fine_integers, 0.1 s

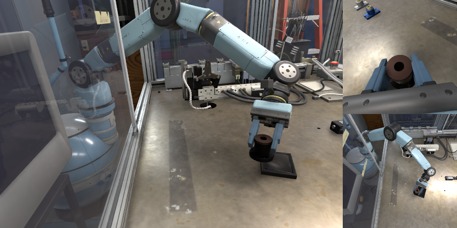R 776 -567 88, -47 -68 -56, -82 57 1, 45. Camera 552 -1029 408, -1 91 -42, 100 -3 -8
77590,-56733,8798,10353,-19603,5438,4508

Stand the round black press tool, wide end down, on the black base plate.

81253,-55897,8023,10393,-19569,5491,3513
